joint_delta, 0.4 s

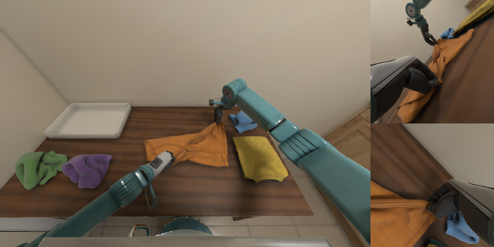R joints 64 21 -51 70 43 -87 34, 583 -173 864, -37 0 -93, 93 0 -37, 0, tips 17 44 122, 22 57 125, 4 53 124. L joints 4 34 -44 127 -7 -42 31, 385 65 819, 36 -22 -91, -76 49 -42, 0, tips 20 -45 122, 21 -55 126, 6 -49 123. Torso joints 301. Base. Head 0 49. Camera 149 0 1353, 66 0 -75, 0 -100 0

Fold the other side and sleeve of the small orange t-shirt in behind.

Rt503530483i497475488m501490495 L517505502535523459493500t501471483i498526487m499507496 B500500500 E501500
